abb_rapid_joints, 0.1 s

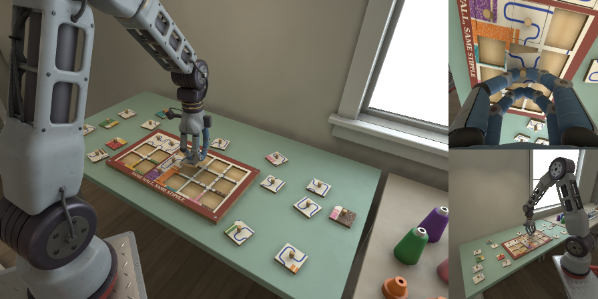R joints 54 18 121 -6 45 -5, 544 -356 76, -10 1 -99, 72 -69 -8, 6, tips 18 -11 146, 18 11 146, -18 6 146, -18 -4 146. Torso joints 334. Base. Camera -123 -160 604, 74 -32 -59, -39 -92 1
MoveAbsJ [53.7,18.0,121.3,-6.0,44.7,-5.4], vmax, fine, tool0;
g_MoveTo 6.3;
Set_thumb [18.3,-11.2,145.8];
Set_index [18.4,11.1,145.8];
Set_middle [-18.4,6.2,145.7];
Set_ring [-18.4,-4.2,146.0];
Set_torso [334.5];
Set_base [0.0,0.0,0.0];

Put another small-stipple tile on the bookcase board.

MoveAbsJ [59.1,18.1,122.0,-7.2,45.0,-0.8], vmax, fine, tool0;
g_MoveTo 0.0;
Set_thumb [18.2,1.4,140.1];
Set_index [18.4,-6.6,137.4];
Set_middle [-18.4,-11.0,136.8];
Set_ring [-18.4,14.3,135.9];
Set_base [0.1,0.1,0.0];
